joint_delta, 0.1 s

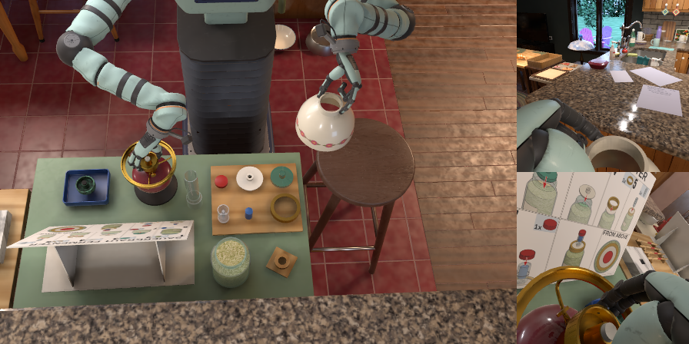R joints 75 52 -76 99 95 -126 168, 531 -239 165, 1 0 -100, 48 -88 1, 47, tips 10 10 104, 20 68 105, 4 71 105. L joints 67 63 -22 115 87 -113 145, 560 224 466, 50 -52 -70, -72 -69 0, 34, tips 11 -7 105, 12 -68 105, 5 -38 52. Torso joints 267. Base. Camera 1218 -41 1432, -45 7 -89, 8 100 4

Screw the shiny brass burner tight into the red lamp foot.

R504500496499514493513486t504510499i499494499m500496499 L501501500501502499501485t503471495i504528493m500500500 B500500500
